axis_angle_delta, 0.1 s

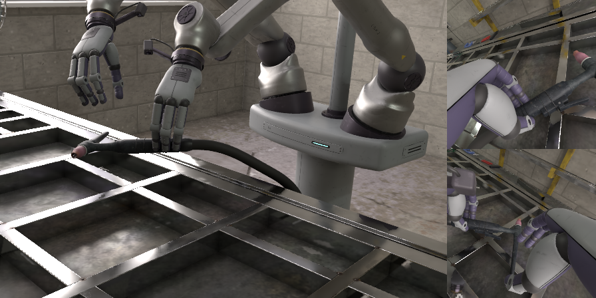R 673 -71 188, -10 30 -95, 88 47 5, 62, tips 17 13 137, 26 92 138, 5 91 138, -16 93 134. L 663 108 130, 13 -5 -99, -71 -70 -5, 21, tips 17 -28 137, 24 -65 138, 6 -65 138, -13 -64 133. Camera 1239 919 437, -64 -71 -30, -75 66 5

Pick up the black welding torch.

right position: 1.1 3.1 -0.7; rotation: 0.65 0.05 0.76 7.2; thumb: 0.0 -0.2 0.0; index: 0.0 0.0 -0.1; middle: 0.0 0.1 0.0; ring: 0.0 0.0 0.0
left position: -1.3 -1.6 0.1; rotation: 0.01 -0.22 -0.98 8.2; gripper: 0.6; thumb: 0.2 -3.4 -1.2; index: -0.2 1.9 -0.8; middle: 0.0 1.0 -0.5; ring: 0.0 0.2 -0.1
